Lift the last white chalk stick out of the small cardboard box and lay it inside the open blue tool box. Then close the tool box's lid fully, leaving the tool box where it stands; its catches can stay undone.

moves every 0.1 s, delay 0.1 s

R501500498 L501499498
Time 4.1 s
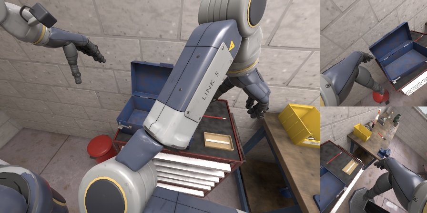C546 R547559314489599513599512493096t515488623i521606624m504606625r487607622l472604602e486553262 L444550345514599505466510406096t515512623i521394624m504394625r487393622l472396602e384555282

Rm500498500
Ri498500500m500481499r500489501l500498501
Ri496500500m500456485r500458494l502476507
Ri495500500m502445462r502437467l506446496
Rm502459456r503450448l507439468
Ri498500500m502483469r502477457l505462455
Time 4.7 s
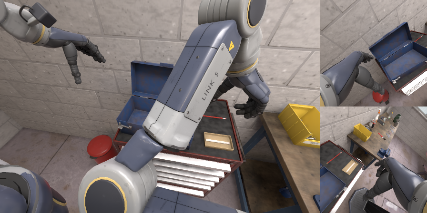C546 R547559314489599513599512493073t515488623i516605624m505548591r489543590l477549597e486553262 L444550345514599505466510406096t515512623i521394624m504394625r487393622l472396602e384555282

Rl501489465
Rm500499494l500500486
Rt500501500i500499500m500500496r500501495l500501494
R504505501501499500500t500509501i500491501m500500497e499500498
R509515504502496498500t500513501i500489501e496501491
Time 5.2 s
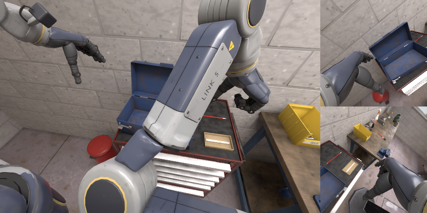C546 R549561315489599513599511495063t515493624i516599625m506544575r490540567l478539560e486553262 L444550345514599505466510406096t515512623i521394624m504394625r487393622l472396602e384555282

R513527508503493497500t500514499i500485495e495510490
R516537511503491495500t500512493i500486489e498522494
R519542513504491494500t500513486i500486483e501532498
R520544514504490494500t501511485i501489488e504540500
R521545513504489494500t501511489i501495494e506540499
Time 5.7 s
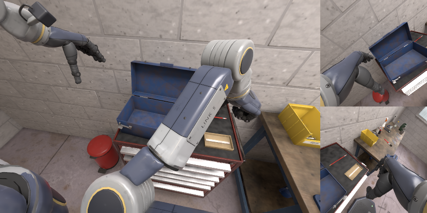C546 R557580322495598517599503510032t516513612i516577609m506544575r490540566l478539560e486566259 L444550345514599505466510406096t515512623i521394624m504394625r487393622l472396602e384555282

R521545513504489494500t500505495i500497499e506537496
R520544513505490494500i500497500e507535494
R520545513505490494500t500501499i500498499e510535495 L501499498
R520545513504489494500t501507498i501494498m500500498r500500498l501500498e512535495
R521545513504489494500t500502499i500497499m500500499r500500499l501500499e514535494
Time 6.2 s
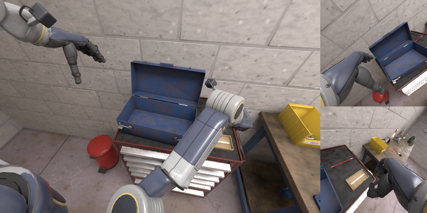C546 R567605330502597524595491530023t516520606i517572607m506544574r490540566l479539560e490585257 L444550345514599505466510406096t515512623i521394624m504394625r487393622l472396602e384555282

R519546514505489494500t500505499i501494499m500500498r500500498l500500498e516536492
R518547513505489494500t500498501i500503501m500500501r500500501l500500501
R516544512502491495500
R513541511497494498500i499504501
R510540510492497501500
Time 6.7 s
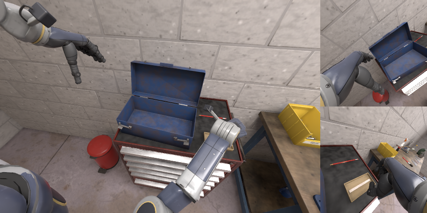C546 R577631339505596526587483546022t517521606i517573607m506544574r490540566l479539560e500601255 L444550345514599505466510406096t515512623i521394624m504394625r487393622l472396602e384555282

R507539510489499502500
R505538510487500503500e511498523
R504538510487500503500e511496525
R503532507489500502500e511497521
R502524504491500502500
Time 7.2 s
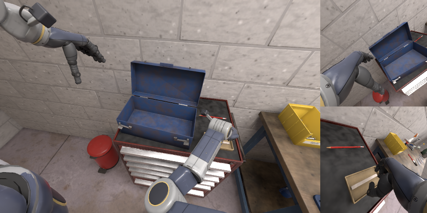C546 R578650343501600505587497549022t517521606i517573608m506544574r490540566l479539560e506601266 L444550345514599505466510406096t515512623i521394624m504394625r487393622l472396602e384555281

R502514502495500501500
hold
R501500499
hold
hold
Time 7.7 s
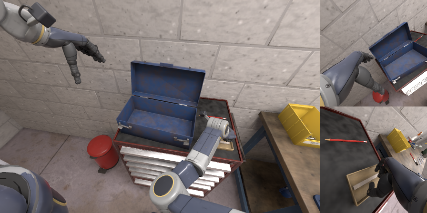C546 R579653344500600501587500549022t517521606i517573608m506544574r490540566l479539560e508601268 L444550345514599505466510406096t515512623i521394624m504394625r487393622l472396602e384555281

hold
hold
R501500498
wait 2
R501499498
R501500498
R501502498499500501500
R501504498
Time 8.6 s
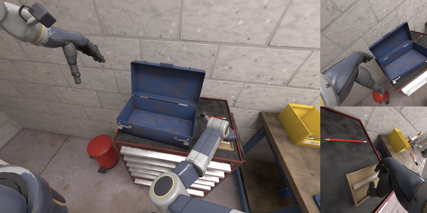C546 R579654343500600500587500549022t517521606i517573608m506544574r490540566l479539560e508601268 L444550345514599505466510406096t515512623i521394624m504394625r487393622l472396602e384555281

R500504498
R500504498
R501504498
R501505498
R501506498
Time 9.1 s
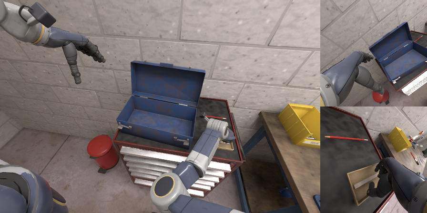C546 R579656343499600500587501549022t517521606i517573608m506544574r490540566l479539560e508602267 L444550345514599505466510406096t515512623i521394624m504394625r487393622l472396602e384555281

R501505499
R501505499
R501505499
R501505499
R501505499
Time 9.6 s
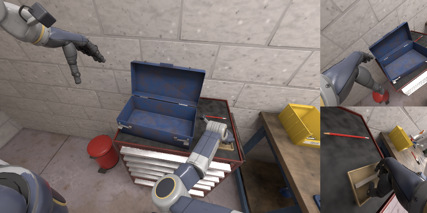C546 R579660343499600500587501549022t517521606i517573608m506544574r490540566l479539560e509604267 L444550345514599505466510406096t515512623i521394624m504394625r487393622l472396602e384555281

R501505499
R500505499
R500505498
R501499499
R500499499
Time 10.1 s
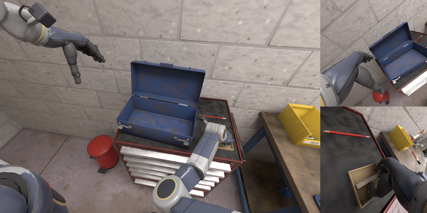C546 R579661343500600500587500549022t517521606i517573607m506544574r490540566l479539560e510604267 L444550345514599505466510406096t515512623i521394624m504394625r487393622l472396602e384555282

hold
hold
hold
hold
Rt501505500i501495501
hold
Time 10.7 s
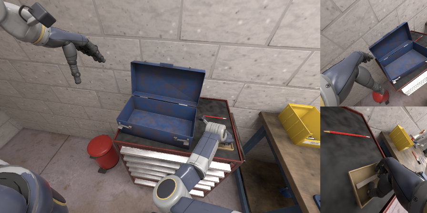C546 R579661343499600500587501549019t517523607i517571608m506544574r490540566l479539560e510604267 L444550345514599505466510406096t515512623i521394624m504394625r487393622l472396602e384555281

hold
Rt500502500i500495500
Ri500495500
Rt500502500i500495500
Rt500503500i500495500
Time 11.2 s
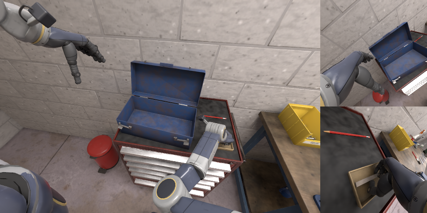C546 R579661343499600500587501549013t517526607i517565608m506544574r490540566l479539560e510604267 L444550345514599505466510406096t515512623i521394624m504394625r487393622l472396602e384555281

R501500498t500504500i500495500
Rt500504500i500495500
Rt500504500i500495500
Ri501495500
Rt500499499i500499499
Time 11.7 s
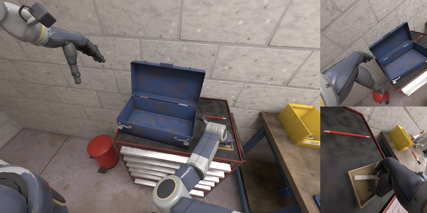C546 R579661343499600500587501549005t517531607i518559608m506544574r490540566l479539560e510604267 L444550345514599505466510406096t515512623i521394624m504394625r487393622l472396602e384555281

Rt501501498i501498498m500500499r500500499l500500499
Rt501504497i501496497m500500497r500500497l501500497
R501500499500499500500t501507498i501494498
R501500499500496500500m500500497r500500497l501501497
R501500499500494500500i501494498m500500497r500500497l501500497
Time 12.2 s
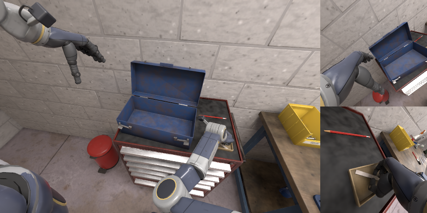C546 R579661343499600499585501552002t518533606i519557608m506544571r490540563l479540556e510605266 L444550345514599505466510406096t515512623i521394624m504394625r487393622l472396602e384555281

R501500499500494500500t500505498i501493497m500500497l500500498
R501500499500494500500t500505498m500500497r500500497l500500498
hold
R501500498500497500500m500500497r500501497l500501498
R501498498500492500500
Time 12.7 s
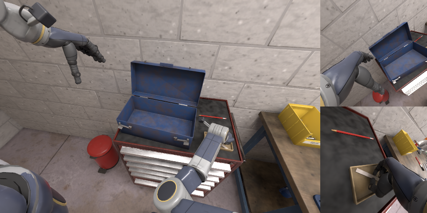C546 R579661343500600499580501560002t518534606i519557608m506544566r490540559l479540553e510606265 L444550345514599505466510406096t515512623i521394624m504394625r487393622l472396602e384555281

R501496499501487500500m500500497r500501498l500501498
R501493499501485500500
R501490499500484500500
R501487499500484500500m500501498r500501499l500501499e505503501
R501484499500485500500e505502503
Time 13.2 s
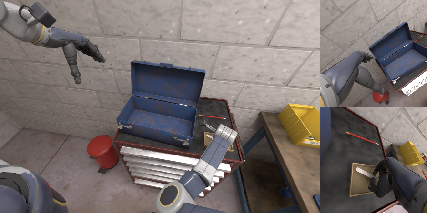C546 R579657343500600499561501579002t518534606i519557608m506544563r490541557l478541551e513609264 L444550345514599505466510406096t515512623i521394624m504394625r487393622l472396602e383555281

R501481499500486500500e505502504
R501482498500489501500t499505497r499501499e504500505
R500489498500494501500
R501496499
R501499499
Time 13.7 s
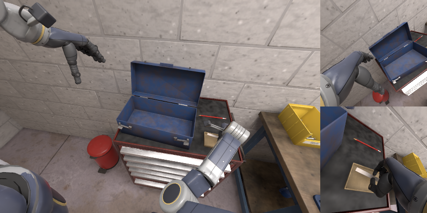C546 R579650343500600499548501588002t518534606i519556608m506545562r490542556l478542551e514609265 L444550345514599505466510406096t515512623i521394624m504394625r487393622l472396602e383555281

hold
R500497499501499500500
R499487498504498499500
R499475498507496498500
R498462498510493497500
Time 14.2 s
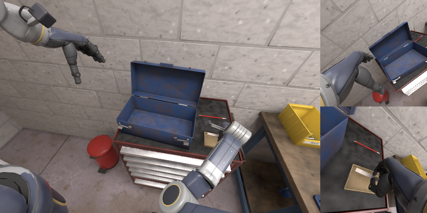C546 R578644343501600505545495589002t518534606i519557608m506545562r490542556l478542551e514610263 L444550345514599505466510406096t515512623i521394624m504394625r487393622l472396602e383555281

R496454498512491496500e498500497
R493453500513490496500
R487457503513489497500
R478465508510491499500
R468474512507492500500e489493497
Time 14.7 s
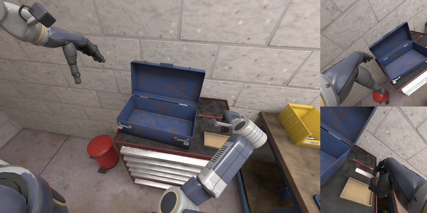C546 R569619347504596528526472592002t518534606i519557608m506545562r490542556l478542551e512611261 L444550345514599505466510406096t515512623i521394624m504394625r487393622l472396602e383555282

R460485516504494501500e485491494
R456493518503495502500e486492492
R454497519502495503500e487492492
R454498519502495503500e488491494
R454498519502495502500e488491494
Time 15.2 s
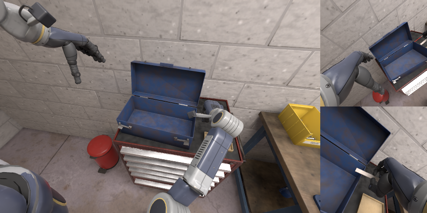C546 R547616356498595533518468593002t518534606i519557608m506545562r490542556l478542551e505606257 L444550345514599505466510406096t515512623i521394624m504394625r487393622l472396602e384555281

R455500518502495502500e490492495
R456506517502495502500e493495496
R460515516500495502500e496498498
R470527513494496500500e497495504
R482536509489499498500e498492510
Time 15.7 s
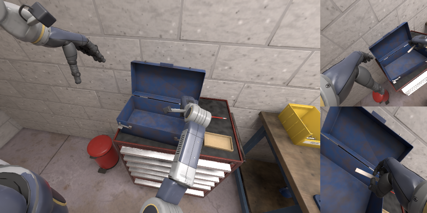C546 R523625366493596527510473596002t518534606i519557608m506545562r490542556l478542551e502603256 L444550345514599505466510406096t515512623i521394624m504394625r487393622l472396602e384555282

R491541506488500498500e501494512
R495543503488500498500
R498543501488500497500
R498541501489500497500
R499537500492500498500
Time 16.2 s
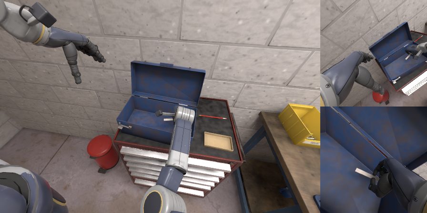C546 R520647367498600507510493599002t518534606i519557608m506545562r490542556l478542551e504601262 L444550345514599505466510406096t515512623i521394624m504394625r487393622l472396602e384555281

R500531499494500499500
R501523499496500499500
R501515499e503499505
R501511499
R500508499500500500500
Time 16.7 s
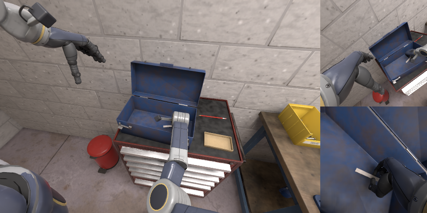C546 R520660367500600500510500600002t518534606i519557608m506545562r490542556l478542551e507603264 L444550345514599505466510406096t515512623i521394624m504394625r487393622l472396602e384555281

R501504498
Rt500503498i501495497
Rt500501499i500498499
R501500499t500499500i500501500
Rt500497501i500502500
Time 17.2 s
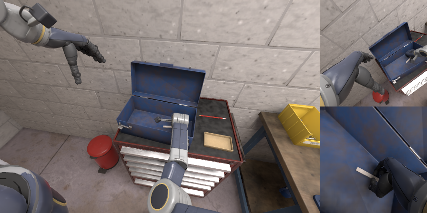C546 R520661367500600500510500600002t517534606i518557608m506545562r490542556l478542551e507603265 L444550345514599505466510406096t515512623i521394624m504394625r487393622l472396602e384555281

Rt500496500i500504500
Rt500494500i499508500m500499502r500499502l500499501
Rt500497500m500499507r500499504l500498504
Rm500498507l501497504
Rm500499507r500499506l501499505
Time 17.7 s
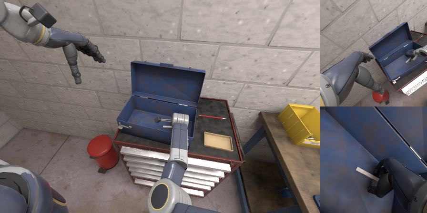C546 R520661367500600500510500600011t517528607i518565608m506543568r490541559l478540554e507603265 L444550345514599505466510406096t515512623i521394624m504394625r487393622l472396602e384555281

Rm500500505
Rm500501504r500499505l500500503
Rr500500502
Rr500500502l500500502
R501496498m500500501 Lt500495501i500504501m500505500r500505500l500503502
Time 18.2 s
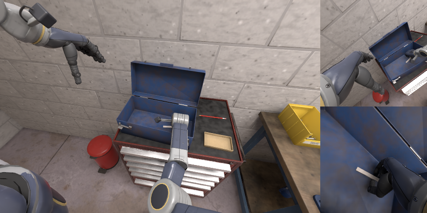C546 R520661367500600500510500600011t517528607i518566608m506544574r490540565l478539559e507603265 L444550345514599505466510406096t515512623i521395624m504394625r487393622l472396602e384555281

R501486498l501500501 Lt500489501i500512501m500512500r500512500l500509505
R500475499 L503500500t500488501i500513501m500512500r500512500
R501464498502500500500 L510502506501500500500t500487500i500511500m500512500r500512500l501509504
R502456497505500501500e488490496 L519505515503499500500t500488500i500511500m500512500r500512500l501510503
R502451496508500502500 L529508524504498501500t500488500i500511500m500512500r500512500l501510502
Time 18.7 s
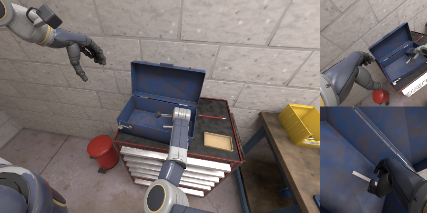C546 R521646367499600504510496599011t517528607i518566608m506543574r490540566l479539559e503600263 L448552349515599507467512406068t515495624i521412626m504411625r488411622l473409608e385555285

R503450495510500503500 L535509529504498501500t500487500i500511500m500512500r500512500l500512501
R505449493511500503500 L538510532505499501500t500489500i500511500m500512500r500512500l500512500
R509450490511500502500t499495500i499505500e491496490 L539511532505499501500t500491500i500505500m500507500r500505500l500510500e520497526
R516456483510501502500t497488501i498513500e493498490 L539511532505498500500t500498500i500506500m500505500r500505500l500504500e522496525
R524464476508502501500t497486508i498520512e497502489 L538511532506498500500t500498500m500503500r500503500l500502500e524498526
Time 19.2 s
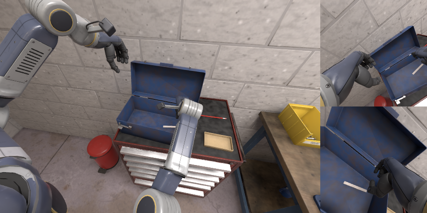C546 R524618363495597524511477597019t516523607i517571608m506543574r490540566l479539559e498598257 L467557367513598515469518406039t515480624i521425626m504426625r488425622l473425609e396553299

R532475471505502499500t499482515i498524517e500506490 L538511532506498500500t500498500m500501500e527500526
R537485468503503498500t499474515i500524513 L538511532505498500500t501487497i500507498m500504499e528500524
R540491466502503498500t500475508i501517504 L539511533505498501500t500496499i500503499m500502499
R540492466501503498500t501485501 L539511534506498501500t500502500i500499500m500501500
R540493466501503498500t501494498i500503499 L538511533506498500500m500499501
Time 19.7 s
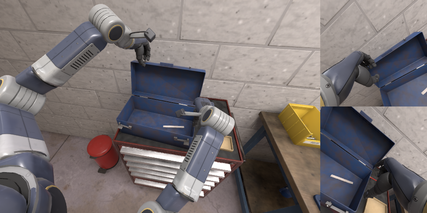C546 R544609347499595531515469594069t515490624i516604624m506544574r490540566l479539559e501604252 L487564387511597524472526408029t515474623i521431625m504430625r488428622l473426609e412552313

R540493466501504498500t500498499e509508500 L537511532506498500500
R540493466501504498500e509507503 L536511531505498501500
R539493466501503498500e511507508 L533510528505499501500
R538493467501503498500e512508511 L525507521504499500500
R534493470501503498500e512506513 L516504513503499500500
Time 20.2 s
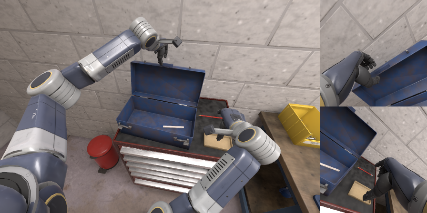C546 R565605329505594534520466592070t515488623i515603625m506544574r490540566l479539559e506609253 L505570403509594532474533409034t515478624i521429625m504429626r488428622l473426609e430553321

R525495477501502498500 L507502505
R516497485501501499500
R507498492 L499499499
R502499497
hold
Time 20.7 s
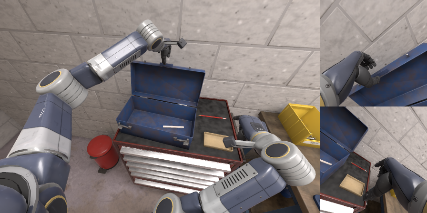C546 R573604322507593535521464591070t515488623i515603625m506544574r490540566l479539559e510610257 L506570405509594533475534410034t515478624i521429625m504429626r488428622l473426609e433554321

hold
hold
hold
L501499497
L501498497
L500498497
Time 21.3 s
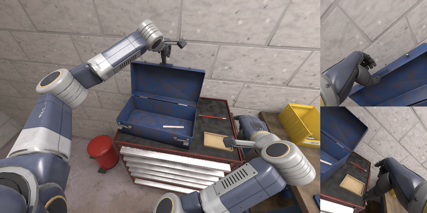C546 R573604322507593535521464591070t515488623i515603624m506544574r490540566l479539559e510610257 L507570405509594533475534410034t515478624i521429625m504429626r488428622l473426609e432554321

L500499498
hold
hold
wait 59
L501507500501499502500
L501515501501498504500
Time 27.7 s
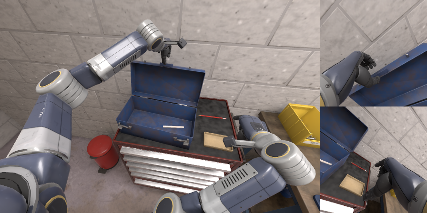C546 R573604322507593535521464591071t515488623i515604624m506544574r490540566l479539559e510610257 L506570405508594533475534410034t515478624i521429625m504429626r488428622l473426609e433554321

L501519501501498504500
L500518500501498503500e502504501
L500515497
L499510494t500497500i500504500m500505499r500504500l500504500
L497503490500500501500t500496500r500505500l500505500
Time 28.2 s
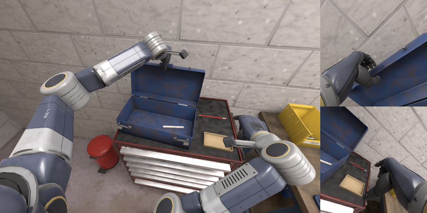C546 R573604322507593535521464591071t515488623i515604624m506544574r490540566l479539559e510610257 L506580405502594535475534409033t515477624i521430625m504430625r488429622l473427609e433557321

L496497486t500496500i500505500m500505500r500505500
L496493481501500501500t500496500i500505500m500499500r500500499l500505500
L495492478501499502500i500505500m500499500l500505500
L494493474500499502500t500497501i500499500r500499500l500505500
L493494470501499503500t500497501i500499500l500505500e488494496
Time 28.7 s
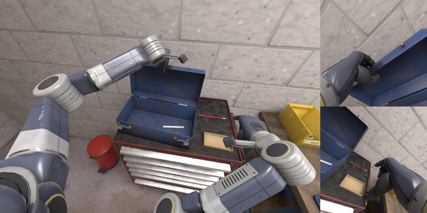C546 R573604322507593535521464591071t515488623i515604624m506544574r490540566l479539559e510610257 L504578395500593536475534409024t515472624i521434626m504431625r487429621l473435609e427556320

L493496467502499503500t500496500l500505500e485495495
L492498465504499502500t500494500l500505500e485500495
L491503463505499502500t499494500l500505500e484502494
L490507462506499501500l500505500e484506492
L490511462510499499500t500495500l500506500e484510491
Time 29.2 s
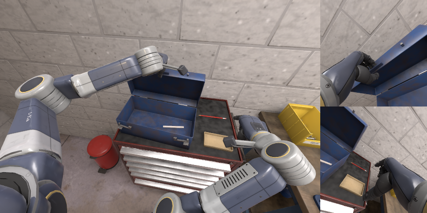C546 R573604322507593535521464591071t515488623i515604624m506544574r490540566l479539559e510610257 L499578379496590542475540412019t515465625i521432626m504431625r487429622l472442609e418556316

L490516463513499498500t500495500r500499500
L491519464515499497500t500495500
L491522466515499496500t500497499i500502499r500501500l500498500
L492525468515500496500t501494498i500506499m500503500l500491500e491526489
L493527471516500497500t501488495i500509498m500505499r500502499e494525490
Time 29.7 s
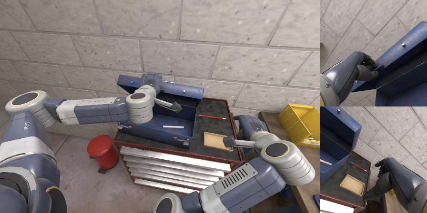C546 R573604323507593535521464591071t515488623i515604624m506544574r490540566l479539559e510611257 L494587361500576565480563425012t515460625i521434625m504431625r487429622l472446609e410569310

L494529473516499497500t502483493i500510498m500506499r500503499e498526492
L494531475515499497500e501526492
L495533477515499497500m500502499e504526493
L496535480516499497500i499507498e505533489
L497536483516499497500r500501500e503542480
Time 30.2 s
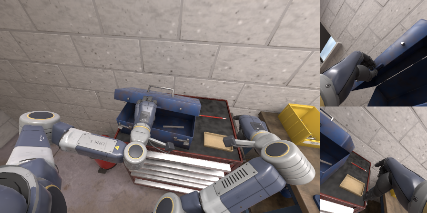C546 R573604323507593535521464591071t515488623i515604624m506544574r490540566l479539559e510611257 L490603347503554584486584447002t516456623i521439625m504437624r487433621l472438609e410585305

L497537486515499497500m500501500l500501500e502543474
L498534489513500497500e503536475
L499531492511500498500e504530477
L500526495509499499500e505526479
L501522497508499499500e506522481
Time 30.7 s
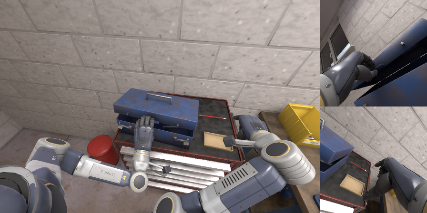C546 R573604323507593535521464591071t515488623i515604624m506544574r490540566l479539559e510610258 L489620341506530595493595471002t515456623i520439625m504438624r488433621l472439609e412603292

L501518498506499500500e505517484
L501513499504499500500e504512488
L501507500e502506494
L501503500e501502498
L501501500500500502500
